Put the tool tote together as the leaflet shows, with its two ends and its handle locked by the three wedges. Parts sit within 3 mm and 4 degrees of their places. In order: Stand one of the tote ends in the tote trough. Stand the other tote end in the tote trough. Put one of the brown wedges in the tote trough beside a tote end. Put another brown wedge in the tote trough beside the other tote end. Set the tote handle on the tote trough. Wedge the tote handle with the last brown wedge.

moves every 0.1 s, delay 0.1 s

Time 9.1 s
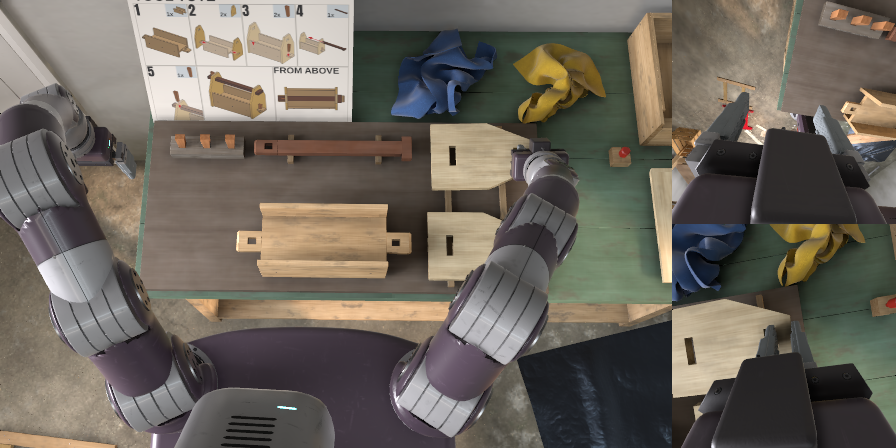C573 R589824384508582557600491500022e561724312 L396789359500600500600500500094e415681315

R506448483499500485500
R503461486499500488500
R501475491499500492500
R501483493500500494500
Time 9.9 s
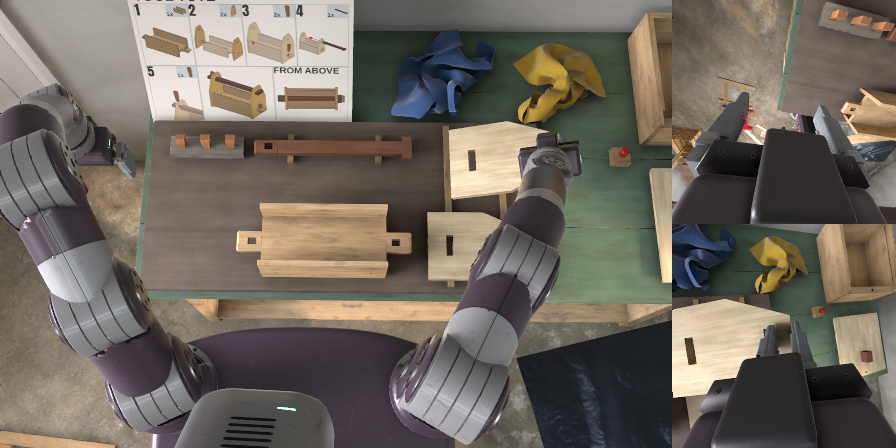C573 R592796374533576556592460501022e548705295 L396789359500600500600500500094e415681315

R494465482500501483500e485468489 Le500503499
R489464482500501481500e487460497 Le500503499
R486469482500500482500
R483476482500500482500
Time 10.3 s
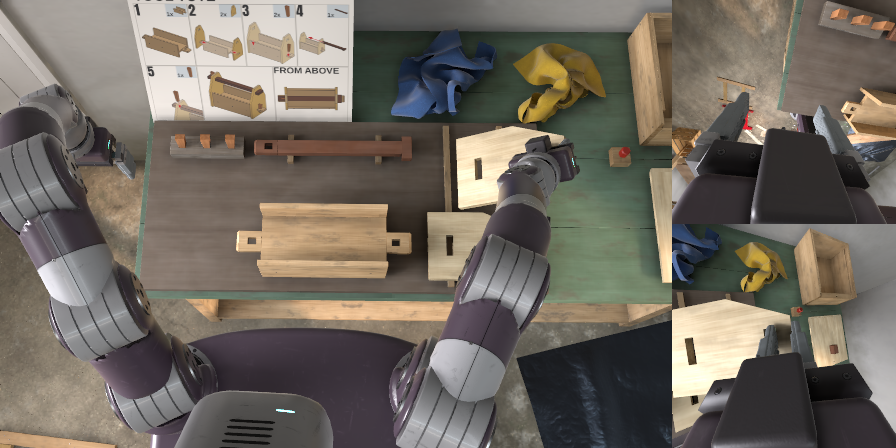C573 R590784368548567557581441500022e543695291 L396789359500600500600500500094e415682315

R479481481500500481500
R475486481500500481500e485488510 Le500501500
R471492480499500481500
R467498481499501481500
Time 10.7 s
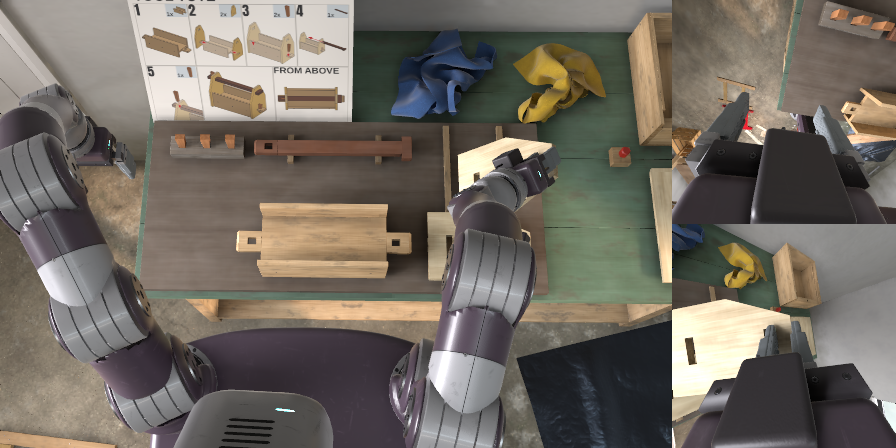C573 R581775360564551558562422500022e537686292 L396789359500600500600500500094e415682315

R464503481500501481500
R461509481500500481500
R458513481499500481500
R456518482499500482500
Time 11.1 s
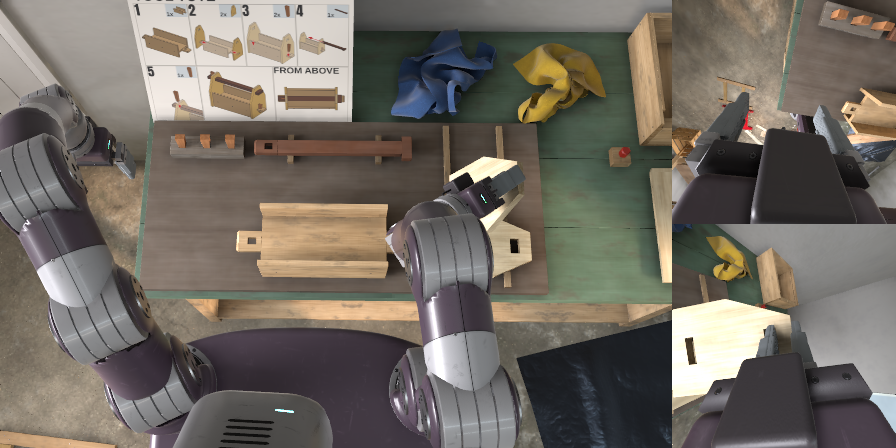C573 R566776352576531557538407500022e526692298 L396789359500600500600500500094e415682315

R455521483499500483500
R456523484500499485500
R460524485500499487500
R468525489499500490500e451539515 Le500501500
